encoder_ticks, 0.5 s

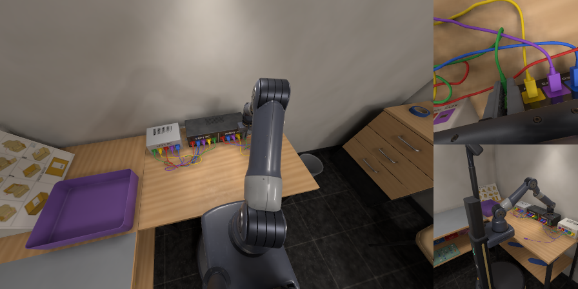R joints 17 60 70 0 49 -19, 575 -161 52, 1 0 -100, -2 100 0, 7. Torso joints 552. Base. Head -12 53. Camera 14 138 770, 59 -12 -80, -20 -98 0
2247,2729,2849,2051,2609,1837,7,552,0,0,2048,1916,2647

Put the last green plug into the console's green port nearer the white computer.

2244,2741,2820,2052,2622,1839,0,552,0,0,2048,1916,2647
